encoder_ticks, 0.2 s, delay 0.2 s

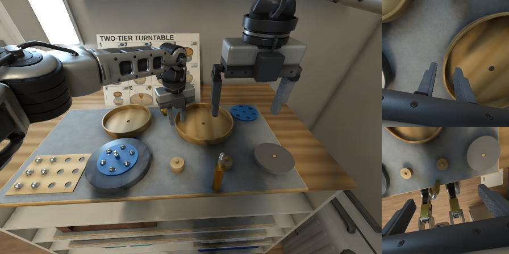R joints 111 37 -86 107 -69 101 -107, 384 -124 238, 0 0 -100, 0 -100 0, 110. L joints 95 2 -105 48 -76 82 -115, 563 23 70, 0 0 -100, 35 -94 0, 30. Torso joints 392. Base. Camera 124 -4 423, 75 -4 -66, -5 -100 0
3308,2473,1074,3268,1263,3195,827,110,3125,2068,851,2599,1178,2979,745,30,392,0,0,2048

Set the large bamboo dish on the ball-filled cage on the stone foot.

3308,2473,1074,3268,1263,3195,827,110,3121,2067,850,2594,1176,2976,735,30,392,0,0,2048
